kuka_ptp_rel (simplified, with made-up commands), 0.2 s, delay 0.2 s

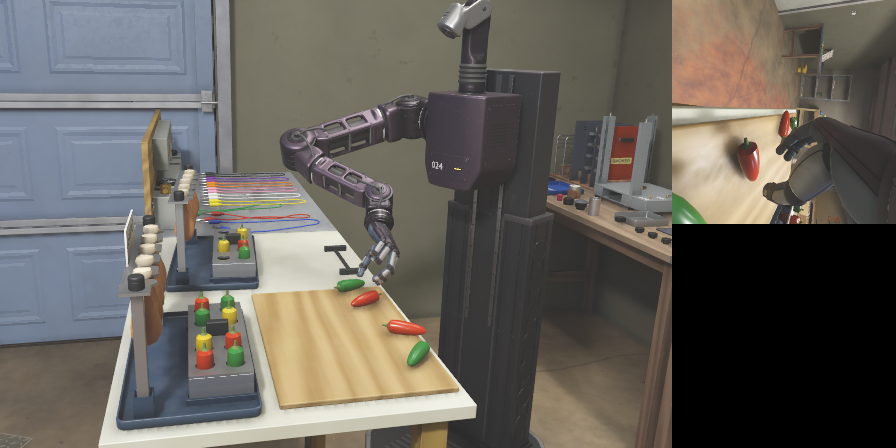R joints 77 30 -114 127 0 -55 28, 424 50 70, 73 1 -69, 1 100 2, 35, tips 13 15 105, 20 63 106, 5 63 106, -9 33 56, -18 33 50. Torso joints 652. Base. Camera 1344 953 535, -65 -71 -27, -74 67 2

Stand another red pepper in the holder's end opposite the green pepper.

PTP_REL {A1 0.16, A2 -0.26, A3 -0.32, A4 -0.01, A5 -0.17, A6 -0.16, A7 0.41}
GRIP(35.2)
